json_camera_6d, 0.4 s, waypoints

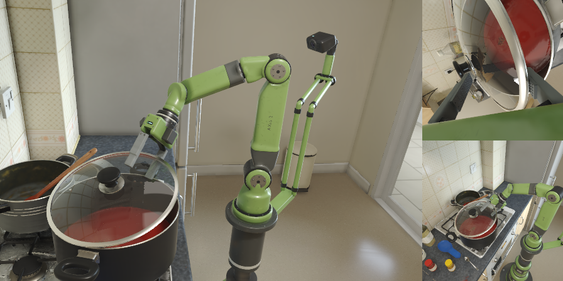R -187 75 948, -43 87 -23, 34 39 85, 93. Camera 745, 7 -90 -42
{"arm": {"position": [-0.187, 0.075, 0.948], "rotation": [-0.837, -0.286, 0.465, 0.341, 0.391, 0.855], "gripper": 0.093}}

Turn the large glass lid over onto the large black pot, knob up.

{"arm": {"position": [-0.178, 0.075, 0.965], "rotation": [-0.837, -0.289, 0.464, 0.372, 0.320, 0.871], "gripper": 0.092}}
